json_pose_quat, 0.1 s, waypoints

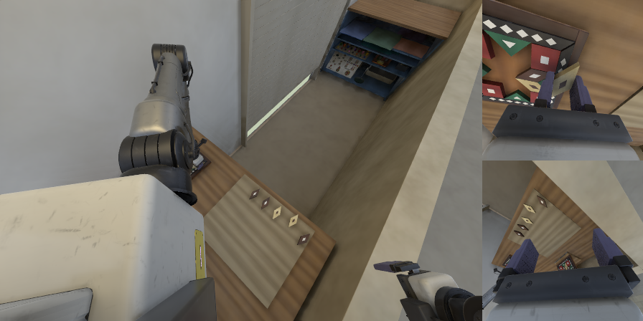R 480 -80 1244, 0 0 -100, 0 -100 0, 94. L -2 490 884, 0 0 -100, 67 -74 0, 30. Base. Camera 170 63 1669, 8 46 -88, 99 -16 0
{"right": {"position": [0.480, -0.080, 1.244], "rotation": [0.000, -1.000, 0.000, 0.000], "gripper": 0.094}, "left": {"position": [-0.002, 0.490, 0.884], "rotation": [0.000, 0.934, 0.359, 0.002], "gripper": 0.030}, "base": [0.000, 0.000, 0.000]}

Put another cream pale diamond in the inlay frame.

{"left": {"position": [-0.036, 0.533, 0.878], "rotation": [0.001, 0.939, 0.345, 0.003], "gripper": 0.000}}
